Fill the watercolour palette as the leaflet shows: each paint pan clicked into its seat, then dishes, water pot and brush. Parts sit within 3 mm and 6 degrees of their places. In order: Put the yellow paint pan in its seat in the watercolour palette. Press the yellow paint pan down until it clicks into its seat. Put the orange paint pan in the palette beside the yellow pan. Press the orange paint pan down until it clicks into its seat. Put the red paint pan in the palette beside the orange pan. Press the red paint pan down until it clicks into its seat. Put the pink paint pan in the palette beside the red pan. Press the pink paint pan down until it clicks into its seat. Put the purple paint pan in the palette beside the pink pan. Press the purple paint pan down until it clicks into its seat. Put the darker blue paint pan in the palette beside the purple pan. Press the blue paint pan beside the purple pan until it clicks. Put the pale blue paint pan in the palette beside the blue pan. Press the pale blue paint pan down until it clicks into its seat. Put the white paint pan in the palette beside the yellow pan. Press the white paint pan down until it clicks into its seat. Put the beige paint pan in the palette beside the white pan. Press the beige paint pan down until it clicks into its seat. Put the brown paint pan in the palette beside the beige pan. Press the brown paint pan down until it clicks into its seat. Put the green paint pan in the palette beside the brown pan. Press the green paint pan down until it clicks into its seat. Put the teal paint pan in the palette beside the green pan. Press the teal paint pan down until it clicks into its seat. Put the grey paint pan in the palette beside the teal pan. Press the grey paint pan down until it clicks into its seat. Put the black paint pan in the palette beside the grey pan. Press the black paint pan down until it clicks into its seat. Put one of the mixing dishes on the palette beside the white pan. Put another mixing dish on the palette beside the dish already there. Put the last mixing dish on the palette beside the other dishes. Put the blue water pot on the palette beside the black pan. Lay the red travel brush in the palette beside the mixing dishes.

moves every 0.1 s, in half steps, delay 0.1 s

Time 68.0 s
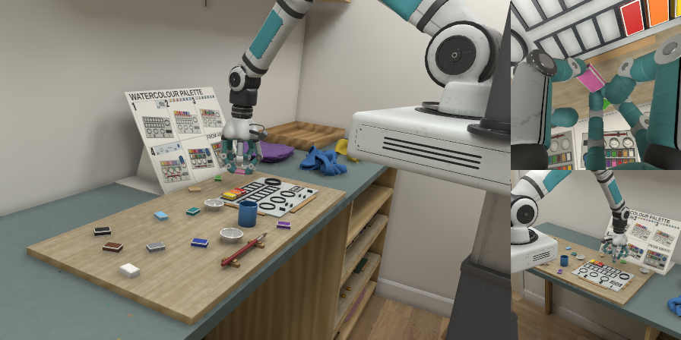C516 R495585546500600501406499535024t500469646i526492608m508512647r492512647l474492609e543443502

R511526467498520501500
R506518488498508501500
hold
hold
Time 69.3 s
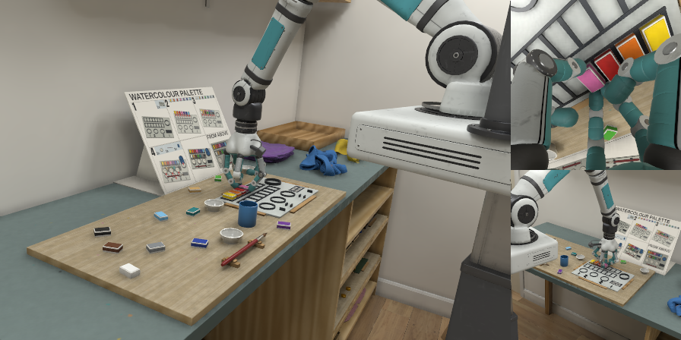C516 R497593540500600500412500548024t500469646i526492608m508512647r492512647l474492609e541446502

hold
Rt500490500m502503500r498503500
Rt500488500m503505500r497505500
Rt500488500
Rt500495500m502502500r498502500
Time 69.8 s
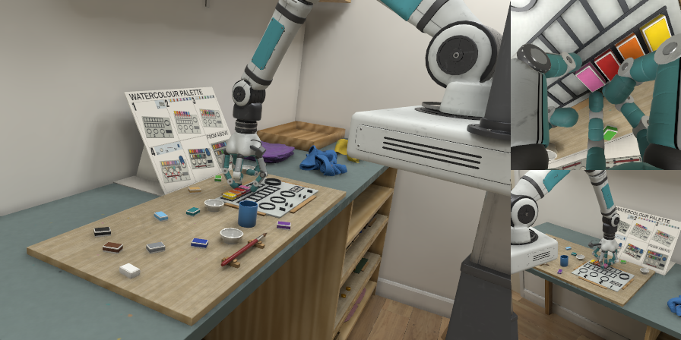C516 R497593540500600500412500548037t500458646i526492608m511515646r489515647l474492609e541446502

Rt500501500m500500501r500499500
Rm500499500
hold
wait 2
R503482500
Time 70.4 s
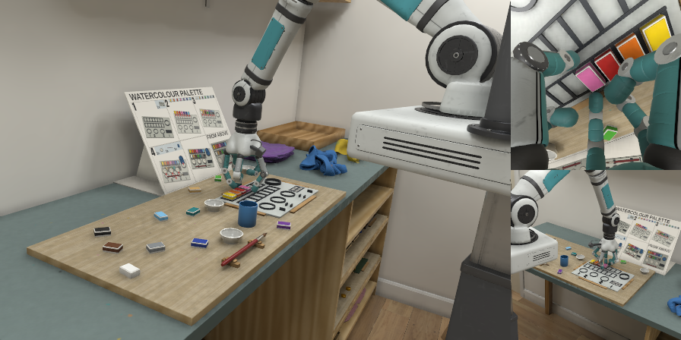C516 R497593540500600500412500548036t500459646i526492608m511515646r489515647l474492609e541446502

R498470501
R478472514503500508500
R459486522507500513500
R468502518
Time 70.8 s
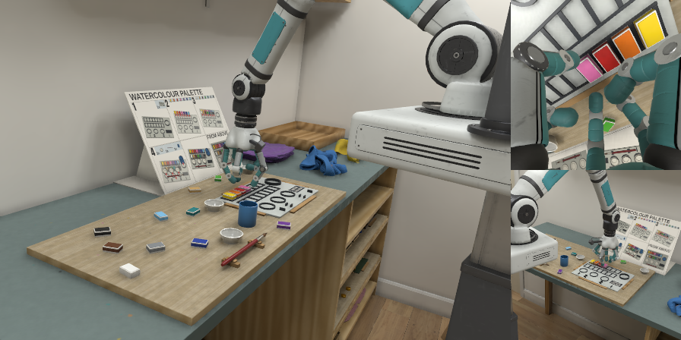C516 R495589541498600501412497548036t500459646i526492608m511515646r490515647l474492609e542443501

R490516507
R501520502
R503516500
R503516500t500500501
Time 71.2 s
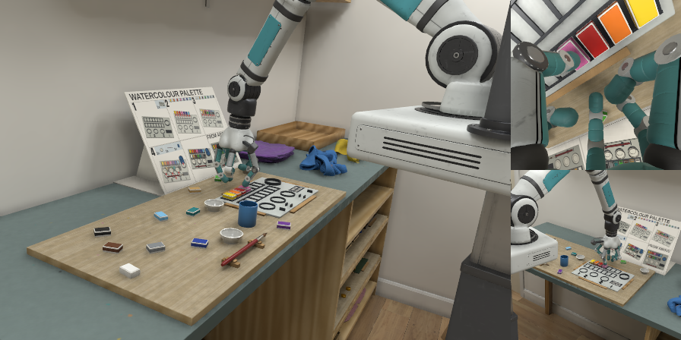C516 R491590543495600503412494548035t500460646i526492608m511515646r489515647l474492609e540446502

Rt500500502
R500512500501500504500t500500503
Rt500499504
hold
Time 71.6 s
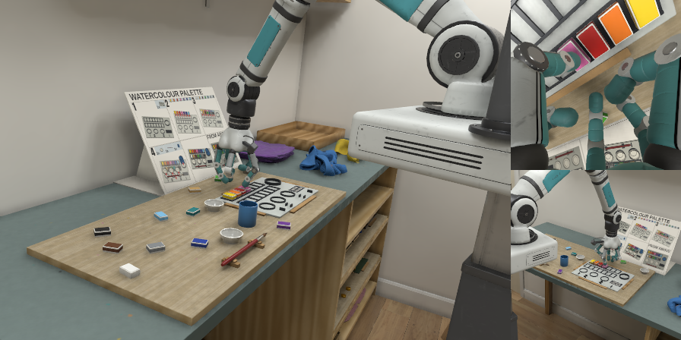C516 R491591543496600502412495548035t500460646i526492608m511515646r489515647l474492609e540447502

R502512499
R502496499t500498501
R506476491t500497500
R524462458502492503500t500497498
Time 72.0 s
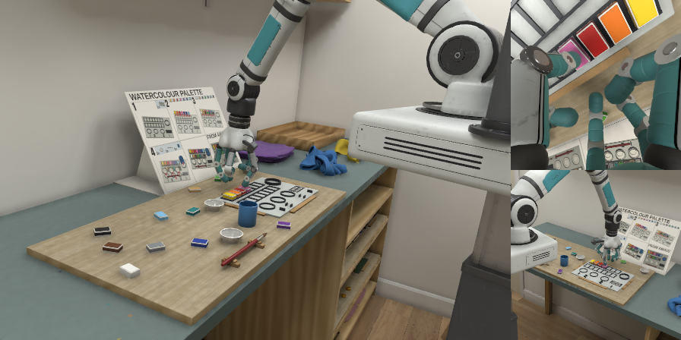C516 R491590543495600502412495548035t500459649i526492608m511515646r489515647l474492609e541444501

R543458422502486499500t500500498
R554470400500482497500
R554482394499480498500
R556490393498478497500t500501500
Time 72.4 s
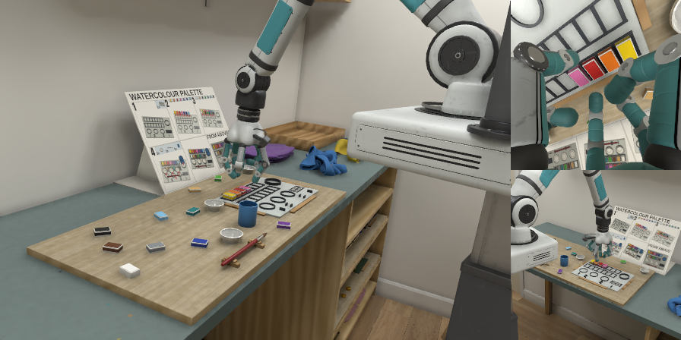C516 R498583529496600503408495540036t500458647i526492608m511515646r489515647l474492609e545435493

R557492395498480497500
R556496393498480497500
R556502393498480497500
R555506399498480497500
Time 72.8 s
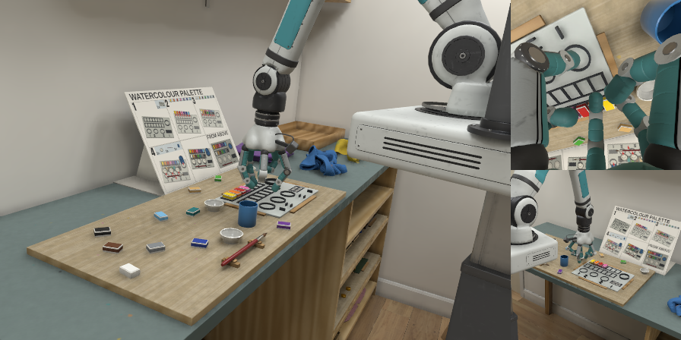C516 R511582502497600501403497523035t500459647i526492608m511515646r489515647l474492609e549425480

R551508409498482497500
R539508430498486497500
R526506454498492497500
R514502478499496498500
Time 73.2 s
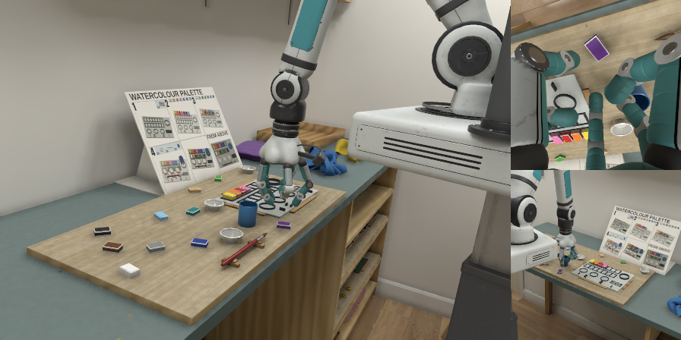C516 R520583484500600500401500511035t500459647i526492608m511515646r489515647l474492609e549424473

hold
hold
hold
R503518500
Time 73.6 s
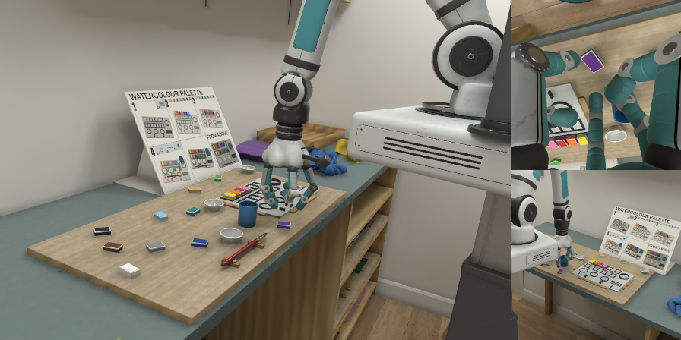C516 R521584483500600500401500510035t500459647i526492608m511515646r489515647l474492609e549423473

R502536499
R500542500498500501500
R500538500
R503530500
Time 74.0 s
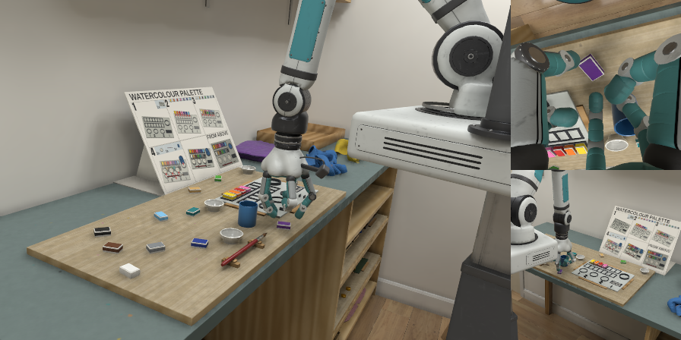C516 R521591483500600499401500510035t500459647i526492608m511515646r489515647l474492609e541430476

R502520499
hold
R503502500
hold
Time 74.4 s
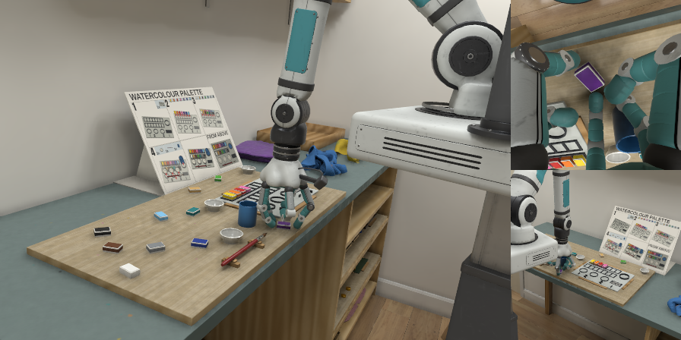C516 R521595483500600500401500510035t500459647i526492608m511515646r489515647l474492609e539432476

hold
Rt500510500m497497500r502497500
hold
Rm498497500
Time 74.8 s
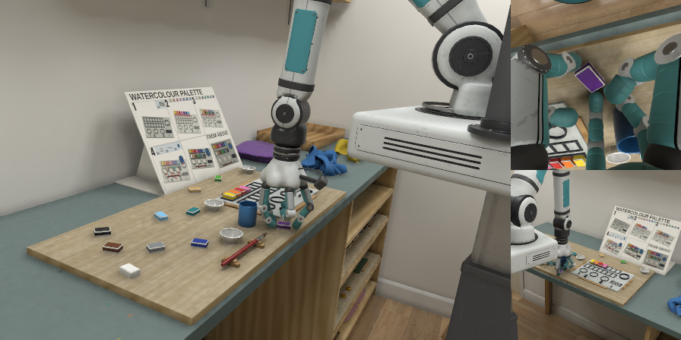C516 R521595483500600500401500510028t500466647i526492608m509513647r491513647l474492609e539432476

hold
Rt500504499m499498500r501498499
Rt500506499m499497500r502497498
Rt500507498m498496499r503496497
Rt500508498r503495496
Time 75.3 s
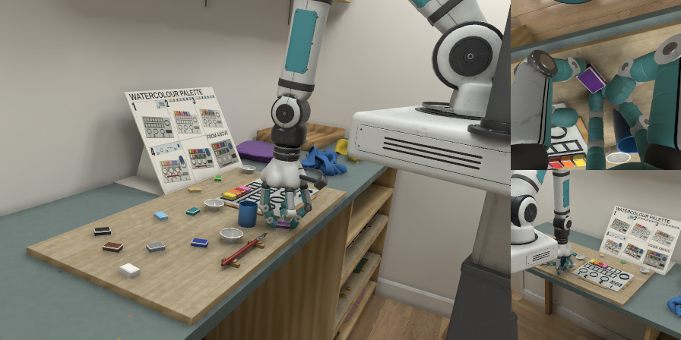C516 R521595483500600499401500510025t500469647i526492608m509512648r492512647l474492609e539432476

Rt500508497m498495497
Rt500508496r502494497
hold
hold
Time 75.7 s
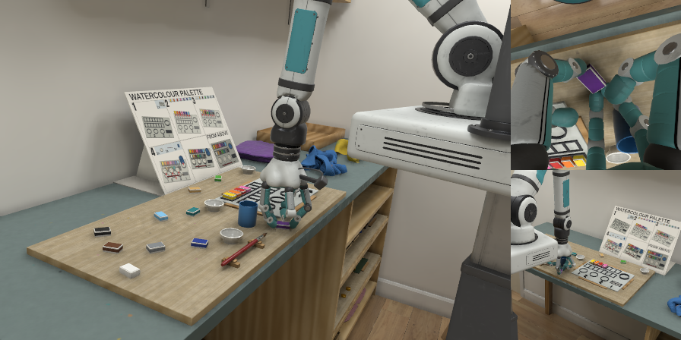C516 R521595483500600499401500510024t500469647i526492608m508512647r492512646l474492609e539432476

R501476504500502500500
R498456514
R488448545500508500500
R477452578500514500500
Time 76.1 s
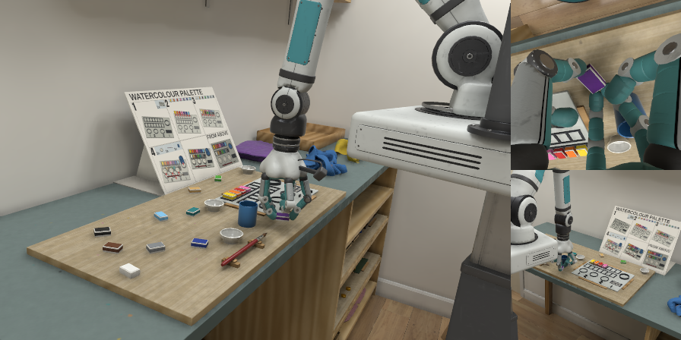C516 R519588487500600500401500513024t500469646i526492608m508512647r492512646l474492609e545427477

R469468604500518500500
R466486613500520500500
R464496617500522500500
R464498617502522499500
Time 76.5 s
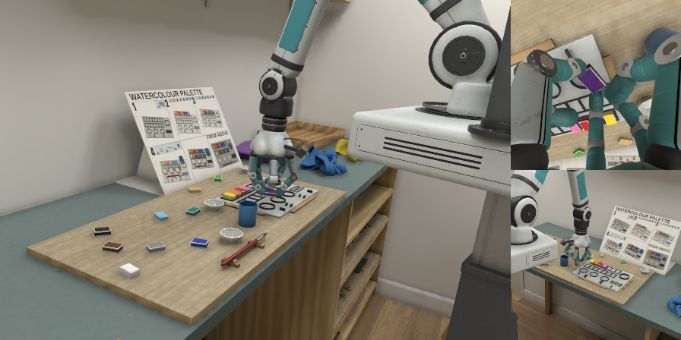C516 R513584508500600499403500526024t500469646i526492608m508512647r492512646l474492609e549427484

R464498617502522499500
R464500615503520500500
R468508609503520500500
R471516600501518502500
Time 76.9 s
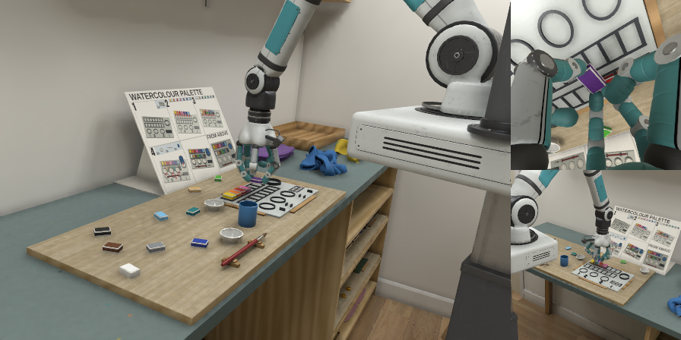C516 R503584536500600499409501542024t500469646i526492608m508512647r492512646l474492609e546437499

R481524566501512502500
R492528533502506499500
R497518510
R501504502501500502500
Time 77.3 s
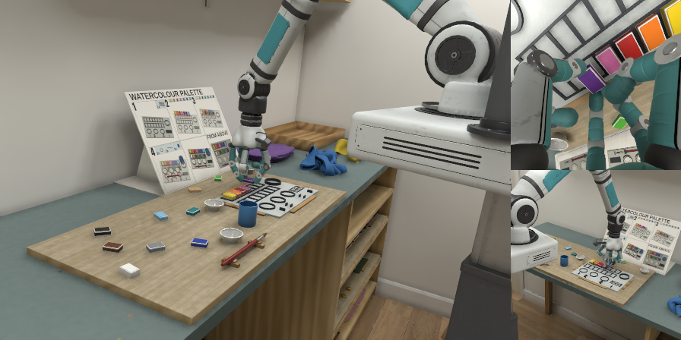C516 R500590546501600499412501548024t500469646i526492608m508512647r492512646l474492609e544445505

hold
hold
R502508499498500501500
R502516499495500504500
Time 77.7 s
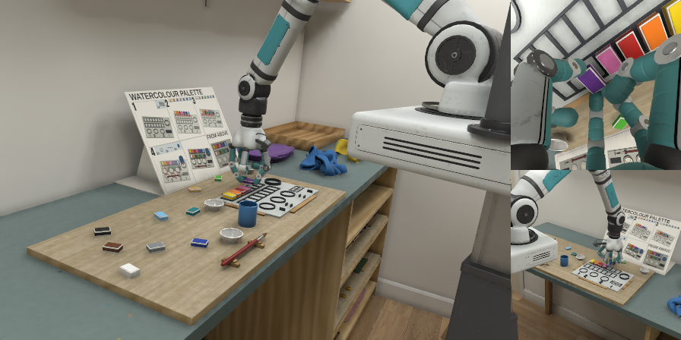C516 R500590545500600499412500548024t500469646i526492608m508512647r492512646l474492609e544445505

R503514500
R503508500
R503504498
hold
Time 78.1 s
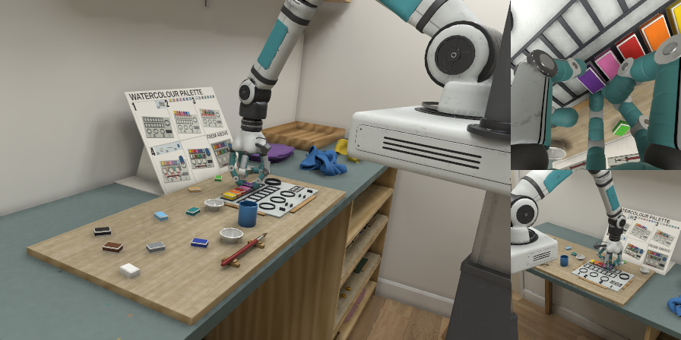C516 R500593545499600497412500548024t500469646i526492608m508512647r492512646l474492609e543446506

hold
hold
Rt500489499m502503500r498503500
Rt500491498m503505500r497505500
Rt500491498
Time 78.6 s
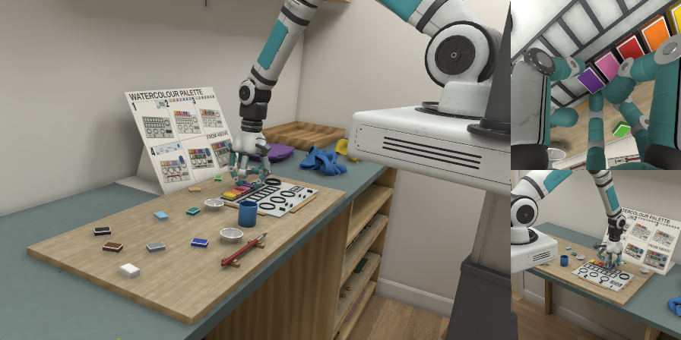C516 R500593545499600497412500548031t500463645i526492608m510514647r491514646l474492609e543447506

Rt500493500m502502500r498502500
Rt500497502m500499500r500499500
Rt500500502
Rt500502501
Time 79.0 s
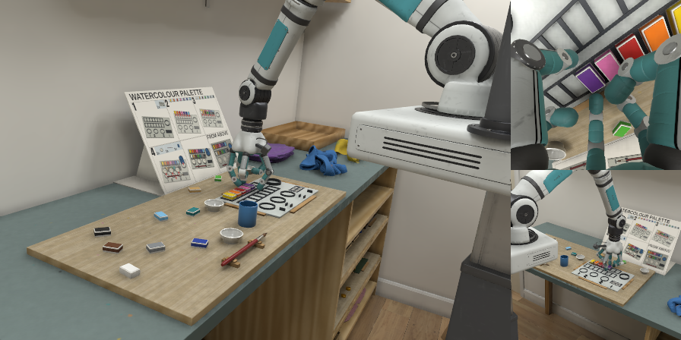C516 R500593545499600497412500548037t500457646i526492608m511515647r489515646l474492609e543447506

hold
hold
R503484500
R498470501
R477470512506500505500
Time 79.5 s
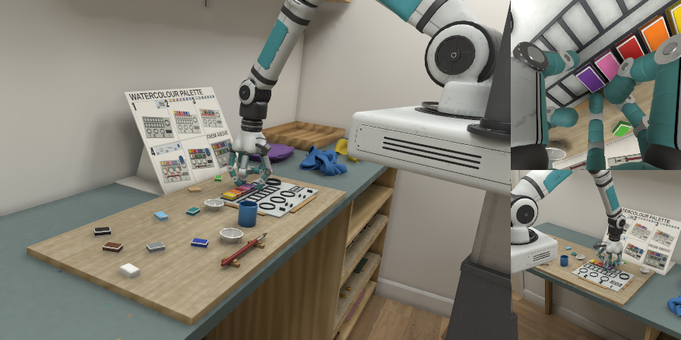C516 R500591545499600498412500548036t500459646i526492608m511515647r490515646l474492609e544445505

R458484523511500509500
R468502518509500509500
R489516505
R502518499
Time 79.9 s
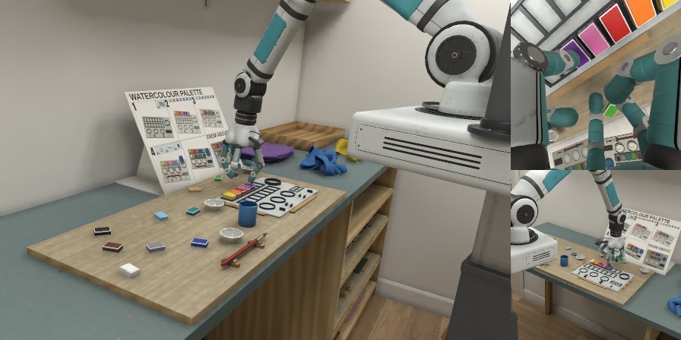C516 R494589549494600503412493548036t500459646i526492608m511515647r490515646l474492609e543446505

R502516499
R502518499t500501501
Rt500500503
hold
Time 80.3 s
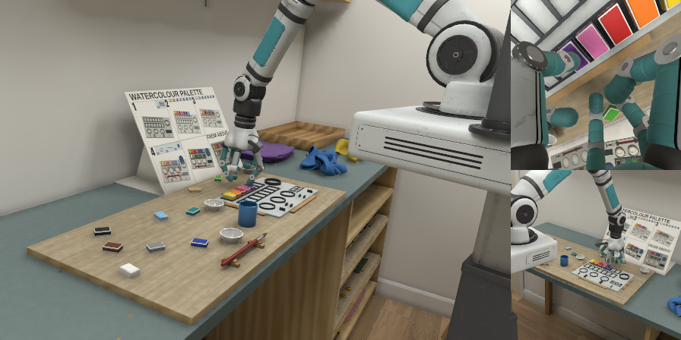C516 R494591549495600503412494548034t500461645i526492608m511515647r490515646l474492609e542447505

Rt500499504
R500512500t500497504
R500496497t500496503
R498478487502502503500t500495501
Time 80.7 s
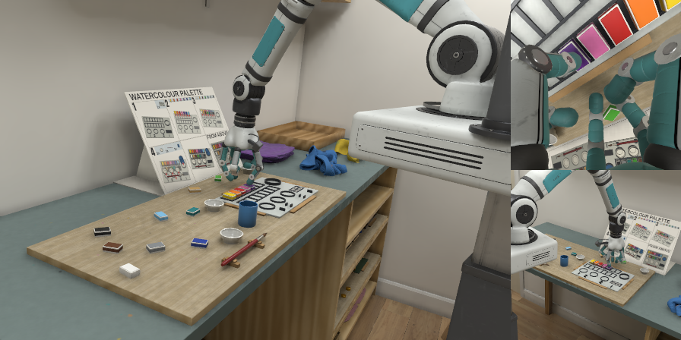C516 R494590549495600502412495548034t500461648i526492608m511515647r490515646l474492609e542446505

R493468449501508502500t500494498
R488464408500516503500t500499497
R485472383498520501500t500502498
R481478378497520500500
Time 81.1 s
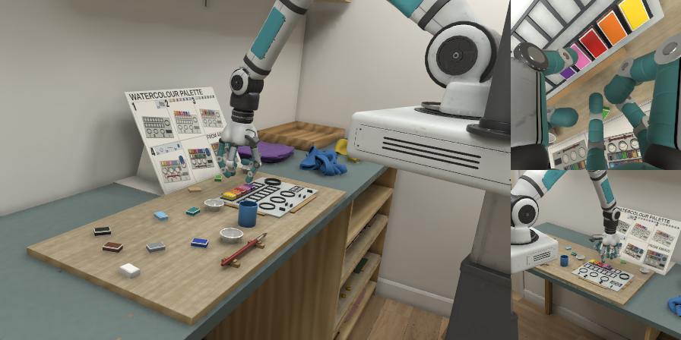C516 R491584535495600503417494555037t500456647i526492608m511515647r490515646l474492609e542438495

R481482381496518498500t500502500
R481484381497518500500
R482484380497520500500
R481484378496520498500
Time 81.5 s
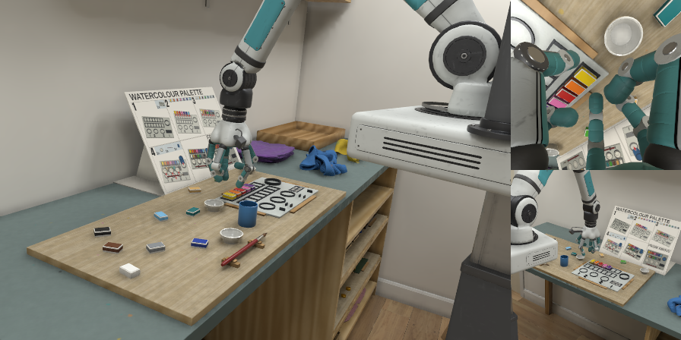C516 R487581508496600502425495566036t500459647i526492608m511515647r490515646l474492609e540433480

R482484380496520498500
R482486380496520498500
R482488380496520498500
R481490381498520497500
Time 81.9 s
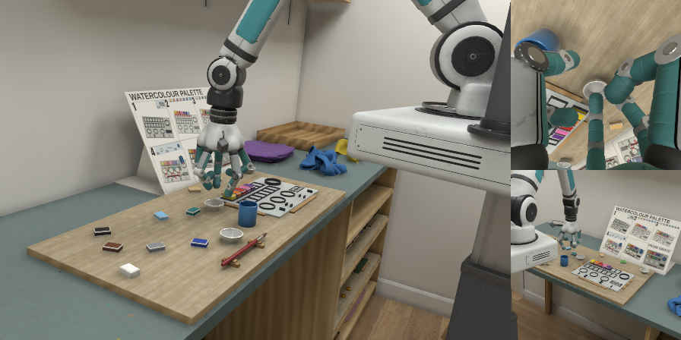C516 R482578482498600501437498577036t500459647i526492608m511515647r490515646l474492609e538430467

R483492384499518498500
R483492394497516500500
R488494418497514500500
R494496447497510500500
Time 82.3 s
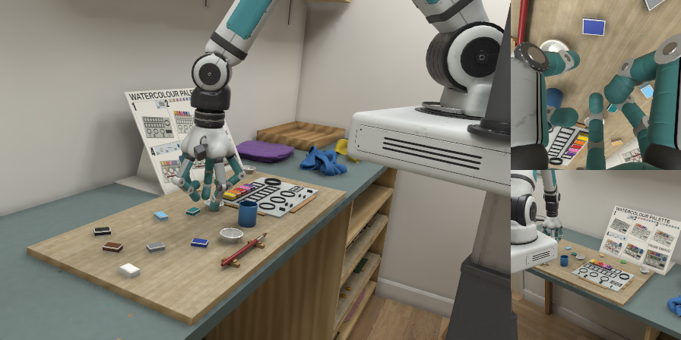C516 R478576458499600501447499585036t500459647i526492608m511515647r490515646l474492609e537430455

R497496475
hold
hold
hold
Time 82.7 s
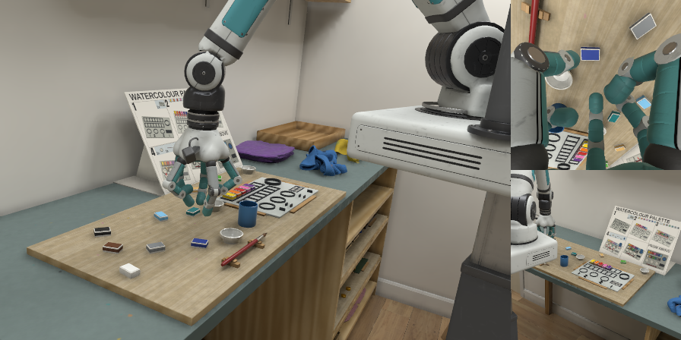C516 R477576453500600500450500587036t500459647i526492608m511515647r490515646l474492609e537430454

R503504500500490500500
R502510499500476500500
R500516497500462500500
R500522497500450500500
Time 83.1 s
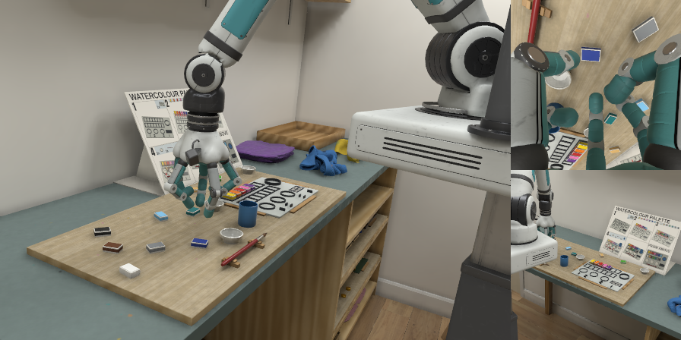C516 R477578453500600500440500580036t500459647i526492608m511515647r490515646l474492609e535432454

R502526496500442500500
R502528496500440500500
R502528496498444501500
R501526494498450501500
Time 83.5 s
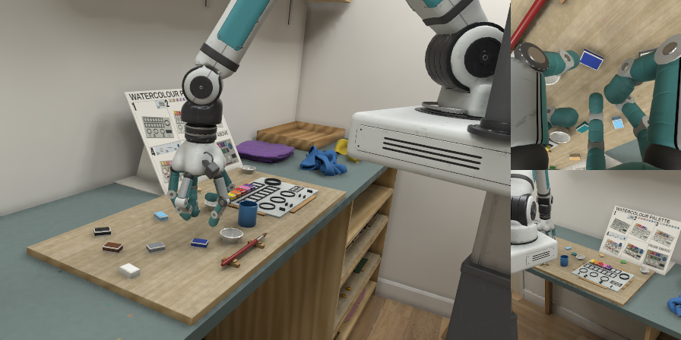C516 R477583452500600500415500552036t500459647i526492608m511515647r490515646l474492609e532435453

R500524497500456500500
R500522497501462502500
R502524499501472502500
R504526499500484500500
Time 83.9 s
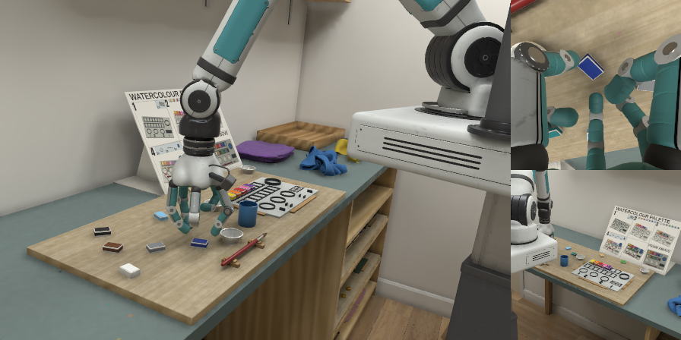C516 R476590451500600500402500518036t500459647i526492608m511515647r490515646l474492609e528440453

R503524500
R503518500500498500500
R502510499
hold
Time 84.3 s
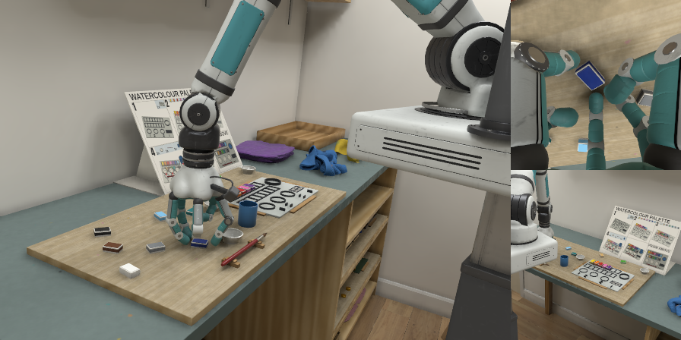C516 R476595451500600500401500513036t500459647i526492608m511515647r490515646l474492609e525443453

R503498500
hold
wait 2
Rt500511500m498497500r502497500
hold
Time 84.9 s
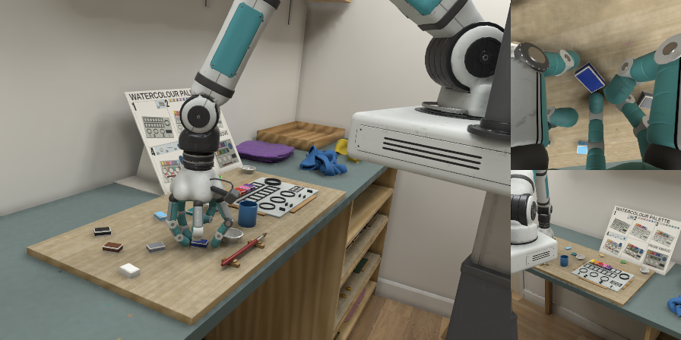C516 R476595451500600500401500513035t500459647i526492608m511515647r490515646l474492609e525443453

Rt500508500
Rt500503500
Rt500504499m498498499r501497500
Rt500505499m498496498r502496500
Rt500506498m497495498r502495500
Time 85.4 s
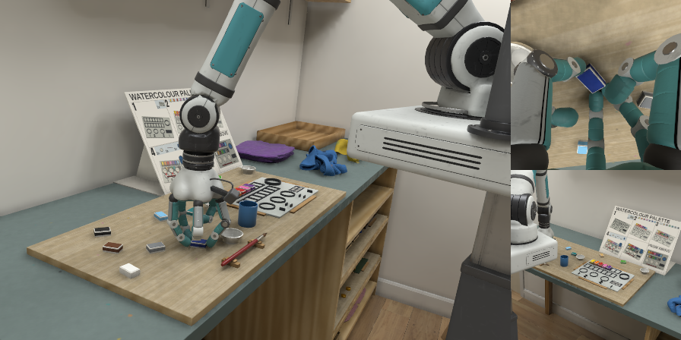C516 R476595451500600500401500513026t500468647i526492608m509513647r491513647l474492609e525443453

Rt500507497m497494497r503495499
Rr503494497
Rt500508496m497494496r501496497
hold
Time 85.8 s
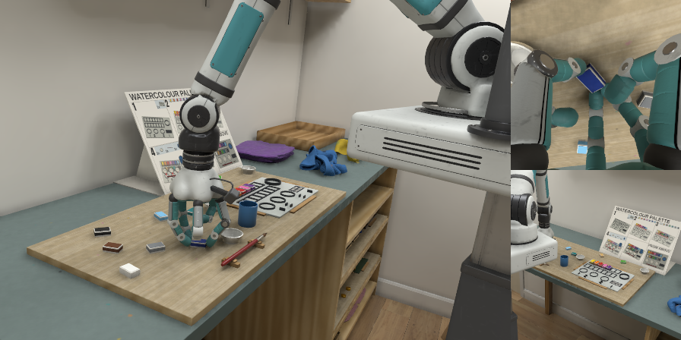C516 R476595451500600500401500513024t500469647i526492608m508512647r492511648l474492609e525443453

hold
R504478505
R506456515498502501500
R516444546498506501500
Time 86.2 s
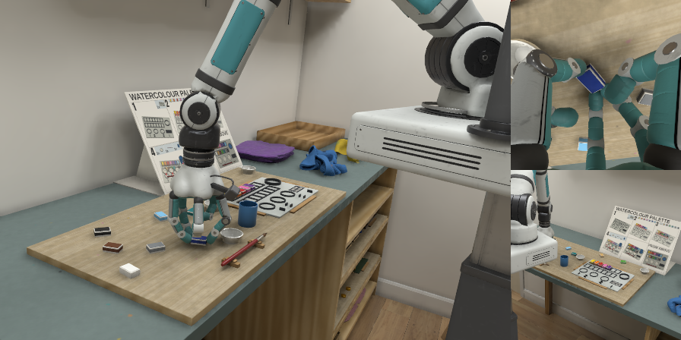C516 R476591452500600499401500514024t500469646i526492608m508512646r491512647l474492609e528440454

R524444578500508500500
R529454602500510500500
R532466613502512499500
R533474614502512499500
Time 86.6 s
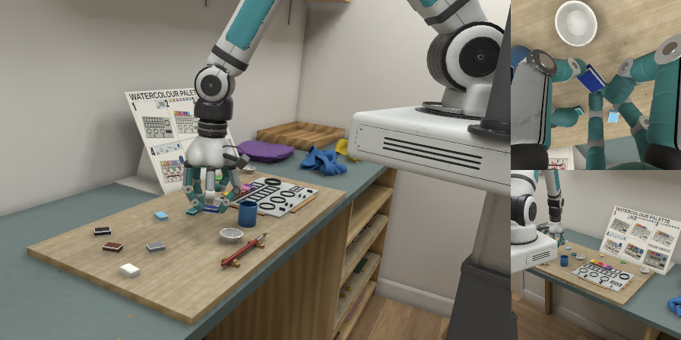C516 R482581473500600499402500521024t500469646i526492608m508512646r491512647l474492609e536432465

R533476614500512500500
R534488616502512499500
R534500616502512499500
R534508616502512499500
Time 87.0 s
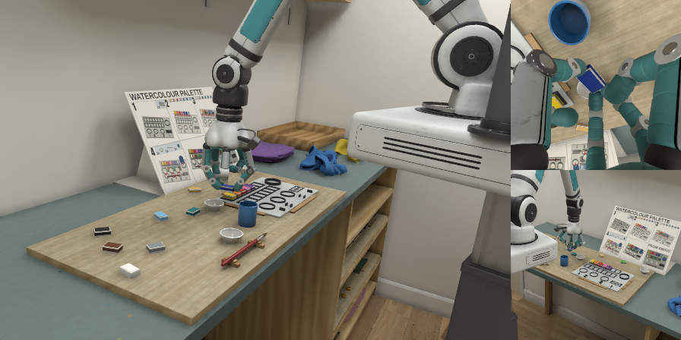C516 R489579498500600499404500530024t500469646i526492608m508512646r491512647l474492609e541431477

R533510617503512500500
R533510617503514500500
R535510618500514500500
R535510618500512500500
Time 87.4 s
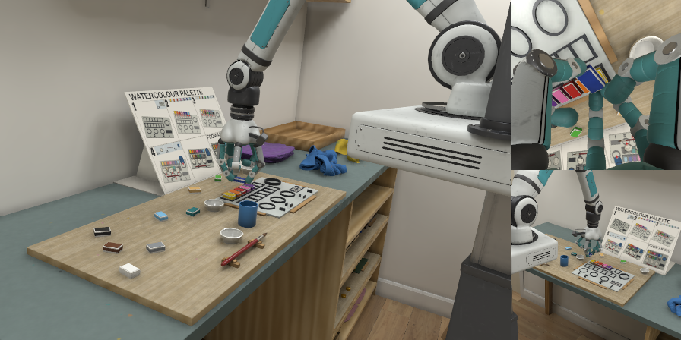C516 R496581523500600499408500539024t500469646i526492608m508512646r491512647l474492609e544434491

R534512616503512500500
R531518608503512500500
R527524596502510499500
R520530565502506499500
